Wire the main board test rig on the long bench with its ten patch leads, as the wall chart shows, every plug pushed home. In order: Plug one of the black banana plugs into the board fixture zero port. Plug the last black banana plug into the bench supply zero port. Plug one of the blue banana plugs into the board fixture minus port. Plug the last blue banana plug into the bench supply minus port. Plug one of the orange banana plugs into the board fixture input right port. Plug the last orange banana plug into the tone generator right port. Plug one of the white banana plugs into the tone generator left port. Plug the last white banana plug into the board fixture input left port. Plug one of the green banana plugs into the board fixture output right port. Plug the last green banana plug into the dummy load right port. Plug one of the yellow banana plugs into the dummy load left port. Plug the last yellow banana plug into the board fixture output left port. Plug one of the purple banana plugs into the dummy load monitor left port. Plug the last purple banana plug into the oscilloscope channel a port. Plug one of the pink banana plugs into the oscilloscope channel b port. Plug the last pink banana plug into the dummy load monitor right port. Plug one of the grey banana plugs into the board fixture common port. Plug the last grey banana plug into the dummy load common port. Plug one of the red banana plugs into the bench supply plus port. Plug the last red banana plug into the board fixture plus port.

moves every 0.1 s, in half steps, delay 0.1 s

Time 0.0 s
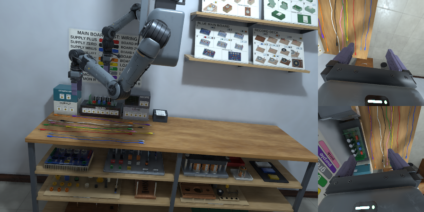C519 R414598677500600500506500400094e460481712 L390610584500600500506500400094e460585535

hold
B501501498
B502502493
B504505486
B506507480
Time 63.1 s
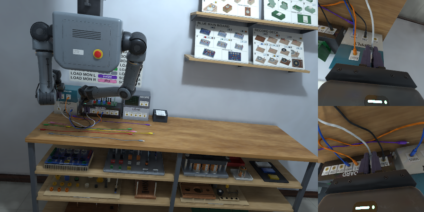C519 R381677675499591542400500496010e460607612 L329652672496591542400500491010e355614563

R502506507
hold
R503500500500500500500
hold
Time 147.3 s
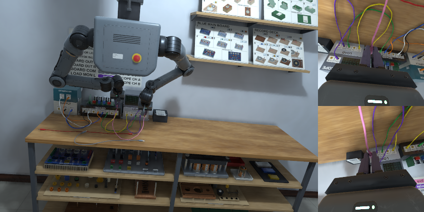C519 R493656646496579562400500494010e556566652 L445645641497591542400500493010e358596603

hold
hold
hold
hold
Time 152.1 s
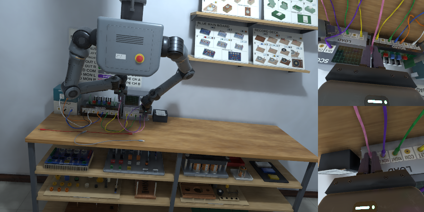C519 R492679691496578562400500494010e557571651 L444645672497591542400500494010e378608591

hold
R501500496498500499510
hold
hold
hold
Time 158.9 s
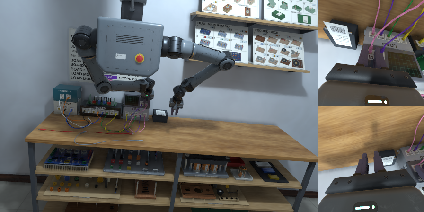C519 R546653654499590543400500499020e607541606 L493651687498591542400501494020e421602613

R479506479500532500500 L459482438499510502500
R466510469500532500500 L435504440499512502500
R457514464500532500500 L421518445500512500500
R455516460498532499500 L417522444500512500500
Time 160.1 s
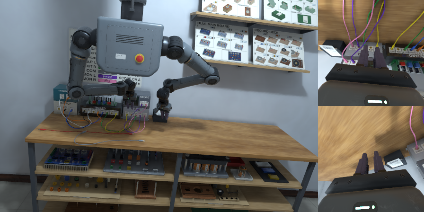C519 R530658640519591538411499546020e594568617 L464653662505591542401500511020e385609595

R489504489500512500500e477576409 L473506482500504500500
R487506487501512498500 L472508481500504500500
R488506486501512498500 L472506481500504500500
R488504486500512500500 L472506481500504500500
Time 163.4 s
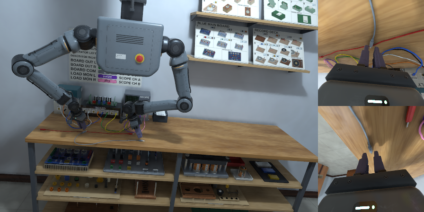C519 R490683604542591501498500600020e553609588 L392683614519591537411500546016e335571546

R498526499 L498528499
R500518500 L500518500
R500510500 L500510500
R500504500
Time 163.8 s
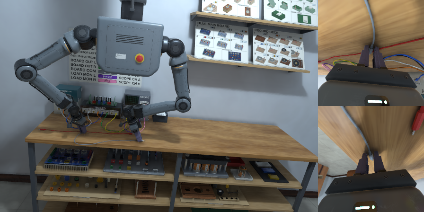C519 R490689604542591500497501600020e551610589 L392689614520591537412500547016e338576546

hold
R500502500500500500480 L500502500500500500484
hold
hold
hold
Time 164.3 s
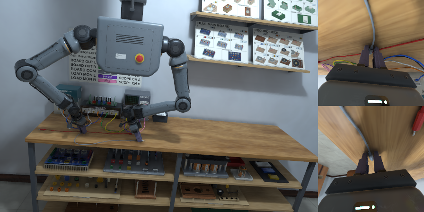C519 R490689605542591501498500600014e551610589 L392689614520591537412500547015e338576546

hold
hold
hold
hold
R500482497500496500500 L500480497500498500500
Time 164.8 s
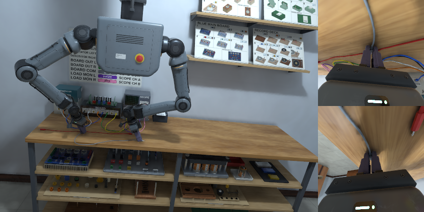C519 R490689605542591501498500600010e551610589 L392689614520591537412500547010e338576546

R497460500500490500500 L500458497500496500500
R490446510500478500500 L498446499500492500500
R484444521500470500500 L502444507500490500500
R484448538500466500500 L509448522502488501500
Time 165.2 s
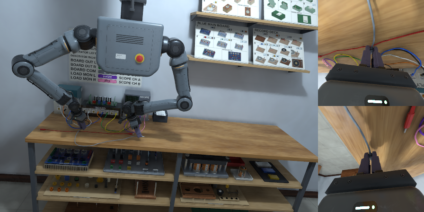C519 R489680606541591506485500599010e553609592 L392680614518591538410500543010e334571546

R484454553500464500500 L518454536502488501500
R484456561500462500500 L523458543500488500500
R482458559500462500500 L523458545500488500500
R479462560500464500500 L522462544500488500500
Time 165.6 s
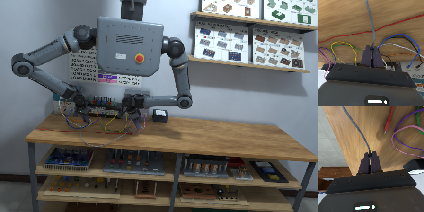C519 R485670617538591518458500591010e554608600 L396670622514591540406500534010e333570547

R481466561500464500500 L523466545500488500500
R480472565500464500500 L525472547500488500500
R479480567501464498500 L526480548500488500500
R479488567500464500500 L525488549500488500500
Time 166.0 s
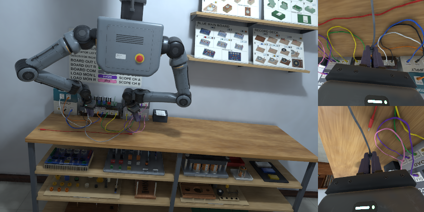C519 R481663631532591527435500576010e553607605 L401663632510591541403499525010e337576549

R478494569500464500500 L525494552500486500500
R476500570500464500500 L528498552500486500500e539552528
R476506570502462501500 L527502551500488500500e540550530
R478512569502462501500 L524504551500488500500
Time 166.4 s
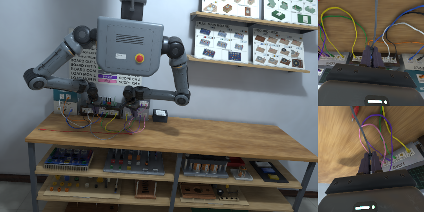C519 R476662646524591535416501555010e551606609 L407662643506591542401499515010e345588554

R479516567500464500500 L526508548500488500500
R478522564499464502500 L528510549501488498500
R477526563499464502500 L523512548501488498500
R477530563500464500500 L523514548500488500500
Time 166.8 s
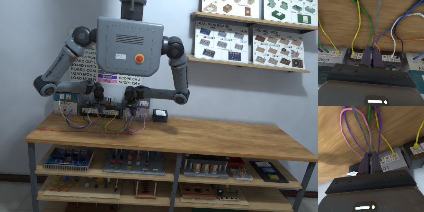C519 R471667661512591540404500529010e550605613 L412664654503591542400500506010e355598561

R478532561502464501500 L522514547500488500500
R481536561500466503500 L519516547500488500500
R485538559499470502500 L516516545500490500500
R489536550500478500500 L506516538500494500500
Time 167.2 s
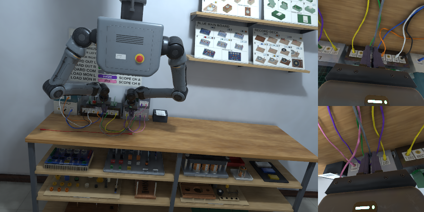C519 R466674675501591542400500503010e547603620 L417667665499591542400500497010e363604569

R492532537500486500500 L498512529500496500500
R497520518 L497508513
R499506504
hold
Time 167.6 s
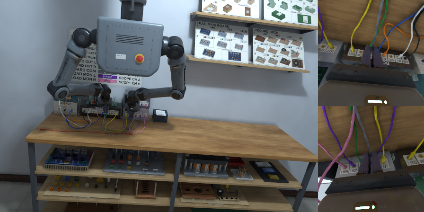C519 R465680682498591542400500494010e544601625 L417670670498591542400500495010e366606574

L500500500
R499500502
R500500510
R498498519e496494512
R497498520500498503500
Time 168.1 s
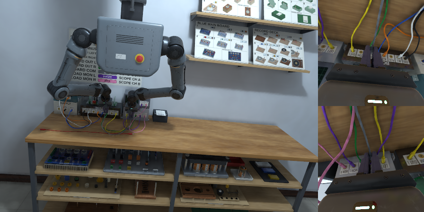C519 R465680682498591542400500494010e544601625 L418670670498591542400500495010e366606574

R497498518
R499500514500500500500
R497500513
R499498512
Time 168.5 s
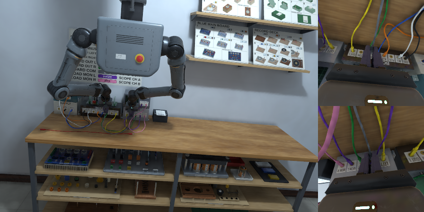C519 R465679686497591542400499494010e543600627 L418670669498591542400500495010e366606574

hold
R498500509
hold
hold
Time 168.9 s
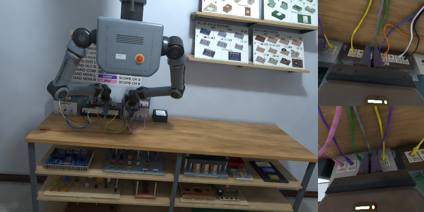C519 R465679686497591542400500494010e543600627 L418670669498591542400500495010e366606574

R499498512
R499496522503500500500
R497494530504500501500
R496492538506500502500
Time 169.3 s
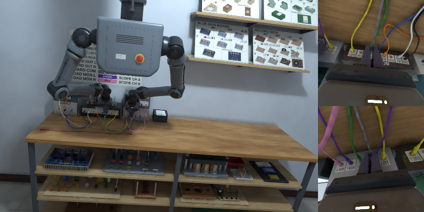C519 R465679687497591542400500494010e542600628 L418670669498591542400500495010e366606574

R497494530
R498496516504502501500
R498498506
R500500497502502501500
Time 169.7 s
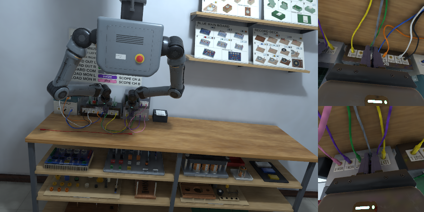C519 R465680689497591542400500493010e542600628 L418670669498591542400500495010e366606574

R499502494
hold
hold
R499502494497500500510
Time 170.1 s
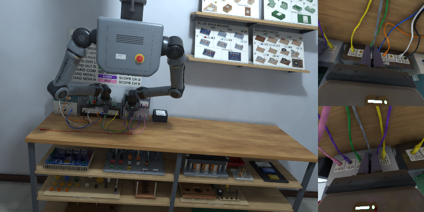C519 R465680689497590543400500494010e542600628 L418670670498591542400500495010e366606574

hold
hold
hold
R501496496
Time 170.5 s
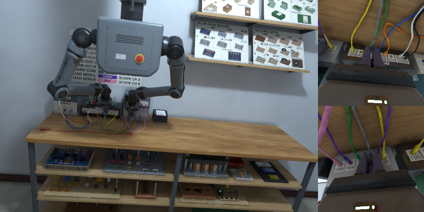C519 R465680688497591542400499494020e542600627 L418670670498591542400500495010e366606574

R501480483
R505466464 L502500501
R512454441 L506502502
R520448427 L512506504
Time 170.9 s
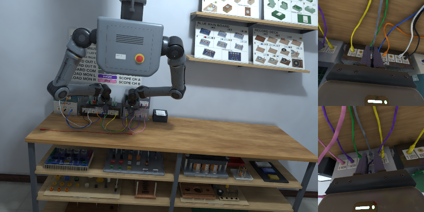C519 R465675684497591542400499494020e545601625 L417670670498591542400500495010e367606574

R531446420e552502459 L518508506
R536448417e554498456 L523510510
R541450418e553500450 L526510512
R539452419e550498448 L525514514
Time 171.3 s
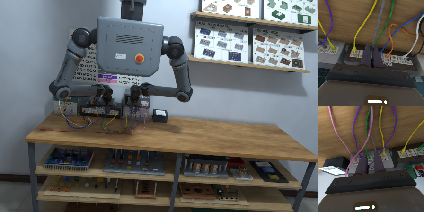C519 R471664667497591542400499494020e556602615 L421671671498591542400500495010e368606578

R533458427e543496454 L521520521
R525466444 L515526529
R515482471 L506530535
R505494491 L500526530
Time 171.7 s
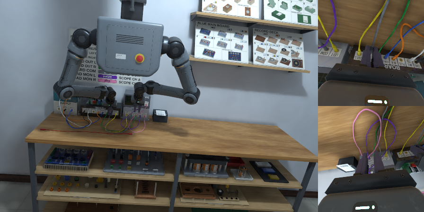C519 R478654651497591542400499494020e566601606 L426676676498591542400500495010e372607583

L498514516
hold
hold
hold
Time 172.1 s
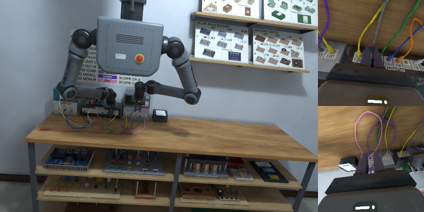C519 R479653650497591542400499494020e566601605 L426679680498591542400500495010e375608586

hold
L500500510502498501500
L500500520
L499498522
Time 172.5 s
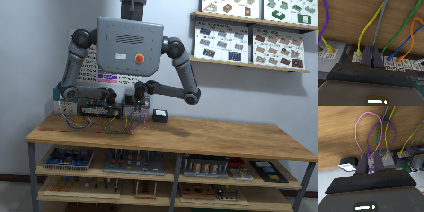C519 R479653650497591542400499494020e566601605 L426680681497590543400499494010e375608587

L499498517
L499500514
L499498514
hold
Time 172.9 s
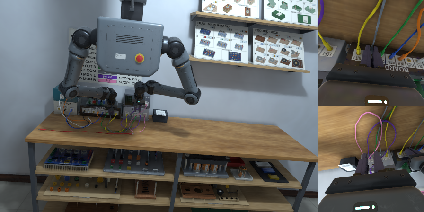C519 R479654649497591542400499494020e566601605 L426679684497591542400499494010e376608589

R500500503
hold
hold
L499496514503500500500
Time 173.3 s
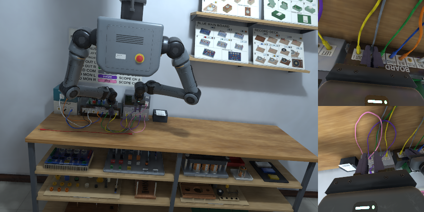C519 R479654650497591542400499494020e566601605 L425679685497591542400499494010e377608590

L499494524
L498492532506500499500
L498492536
L499492524
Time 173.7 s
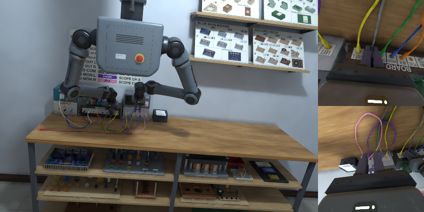C519 R479654649497591542400499494020e566601605 L425680687497591542400499494010e378608591

L499494512
L500498503503500500500
L501500496e491498498
L501500496e491498498
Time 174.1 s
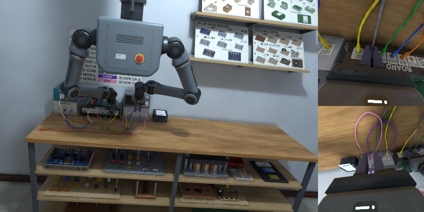C519 R479654650497591542400499494020e566601605 L425680687497591542400499494010e378608591

L501500496500500500500e496500499
Le498500499
hold
L501500496498500499510
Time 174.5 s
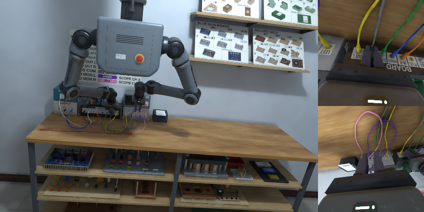C519 R479653650497591542400499494020e566601604 L425680687497590543400499494010e377608591

hold
hold
hold
L499498494
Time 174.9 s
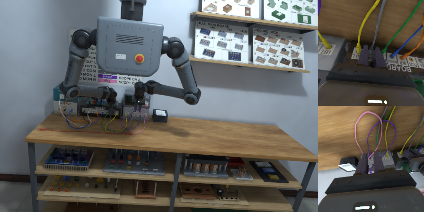C519 R479654650497591542400499494020e566601605 L426680686497591542400500494020e377608591

R502500501500506500500 L499484484
R501500498500514500500 L498470470502496501500
R499502494500522500500 L487466455503484502500
R499504494500528500500 L473466444502474504500
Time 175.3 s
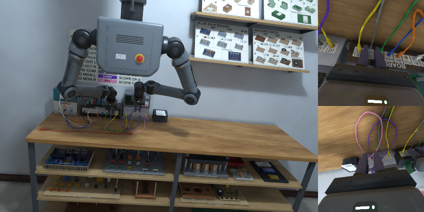C519 R479654649500591542400499501020e565601604 L425675682496590543400499491020e375608588

R497508490501530498500 L448478440504468505500
R495512484500530500500 L427490444504466505500
R493512482500532500500 L416496445504464505500
R495514481500532500500 L417496447504464505500
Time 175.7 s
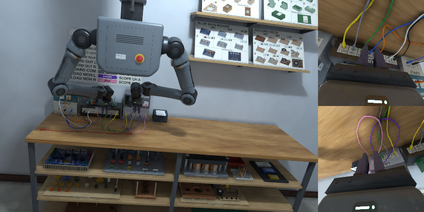C519 R478656647510591541403499524020e561603606 L412671669482589543406497467020e363604582

R493514482500530500500 L417496447505466506500
R493514482500530500500 L417496447505466506500
R493512482500532500500 L417498447504466505500
R495512481500532500500 L419498445504466505500
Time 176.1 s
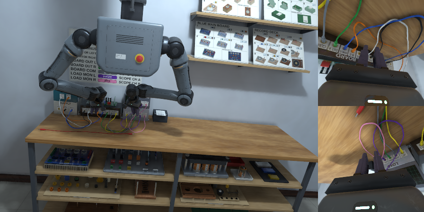C519 R477659643519591537412499547020e556605607 L394670657468586539418495443020e350596579

R495514481500530500500 L418498442504464505500
R493514480500530500500 L417498444504464505500
R495514481498530499500 L420500444504466505500
R493514480500530500500 L420500444502466507500
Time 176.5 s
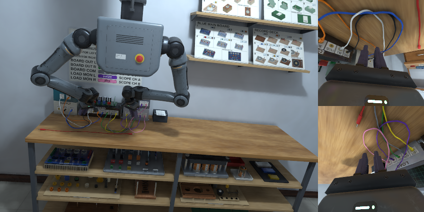C519 R476662639528591532425500566020e550607606 L376669645455584531436495423020e342588575

R493514480500532500500 L418500442504466508500
R493512482500532500500 L420500444505466506500
R493514482500530500500 L420500444504466505500
R493514480500530500500 L421500442504464505500
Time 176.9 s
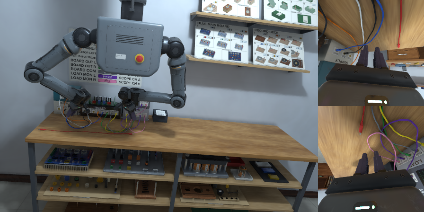C519 R474665635534591524443500582020e545609604 L358669632445581521459495409020e337582568

R494514478500530500500 L421500442504466505500
R493514480500530500500 L420500444504466505500e510492435
R493512480500530500500 L421502442504466505500
R490512480500532500500 L421502445505466506500
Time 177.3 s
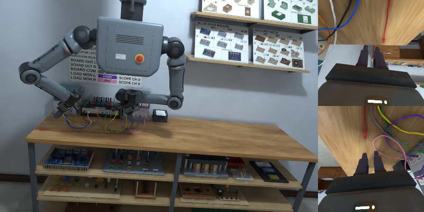C519 R473668630539591515464500593020e540611602 L340669619438578507484497401020e338581554

R493518482500530500500 L429508448505466506500
R492524484500526500500 L440514457504468505500
R497530490500522500500 L464524472502476504500
R498532496500516500500 L484528488502484504500
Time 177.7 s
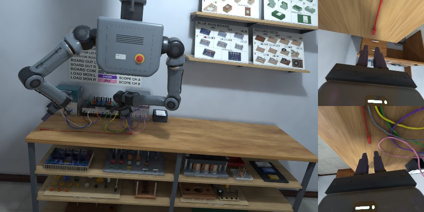C519 R471672626542591506485500599020e535612599 L326672609436576494509499400020e346584541

R500520500500508500500 L497518498
R500506500
L500502500500500500500
hold
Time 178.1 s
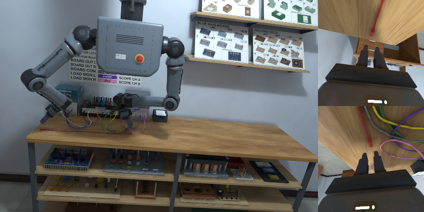C519 R471676626542591504491500600020e534613598 L325675608435575491514500401020e349587542

R500502500 L502502501
R497516500500496500500 L500514500
R497530500500494500500 L499530502
R498538499500494500500 L499540502500502500500
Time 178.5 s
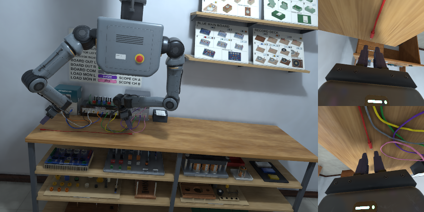C519 R470678626542591504489500599020e533613598 L325677608435575491514500401020e350588542

R497540500500494500500 L500542503
R497538500 L500538500
R497532500 L500530500
R500524500 L500524500
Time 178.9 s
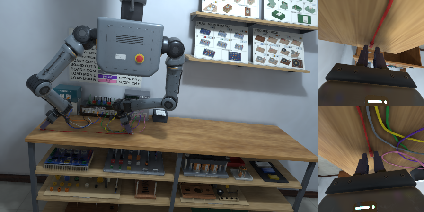C519 R470687626542591506486500599020e531613598 L324686608435575491513500401020e355593543

R500516500 L502516501
L500508500
hold
R500502500500500500480 L500504500498500499480
hold
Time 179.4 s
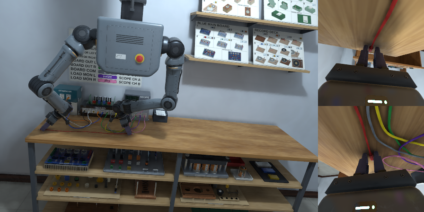C519 R470689626542591506486500599020e530613598 L324688608435575491513500401020e357594544

hold
hold
L501504496500500500500
hold
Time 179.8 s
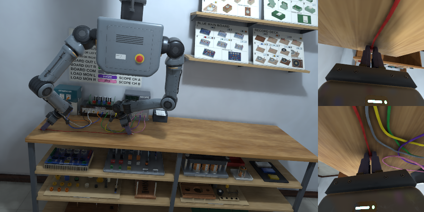C519 R470689626542591506486500599010e530613598 L324688609435575491513500401010e357595544

hold
hold
R500482497500496500500 L504484495498504499500e485484491
R497462498500490500500 L505464496498510499500
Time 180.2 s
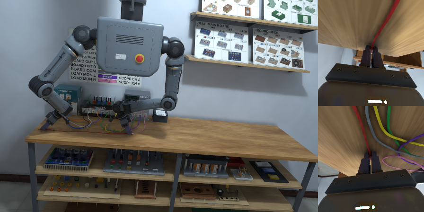C519 R470689626542591506486500599010e530613598 L324688609435575492513500401010e357595544

R490454500500480500500 L506450505500522500500
R488456506500472500500 L513450513500530500500
R487466507500468500500 L523454515500534500500
R485476509500468500500 L533458520500536500500
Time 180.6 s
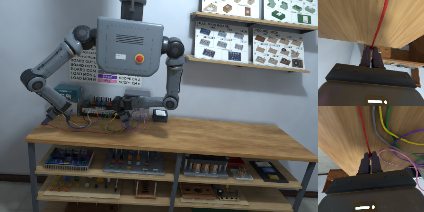C519 R468679626540591513469500595010e533612601 L327678610435576503495500400010e349586541

R485480513500468500500 L535460524500538500500
R486482515500466500500 L536462525500536500500
R486484515500466500500 L539462525500536500500e461460525
R486484512498468499500 L541464526500536500500e463462525
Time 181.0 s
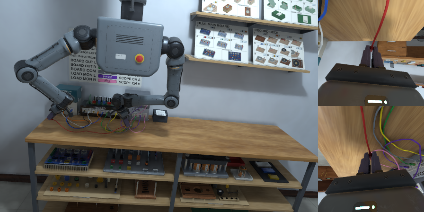C519 R465675629535591523446500584010e534611605 L335669615438576521467500406010e339576543

R482482514500468500500 L539468528500536500500
R480482513500468500500e501498511 L542474527500536500500
R483482512500468500500e500498510 L546480528500538500500
R481480515500466500500 L549486528500538500500
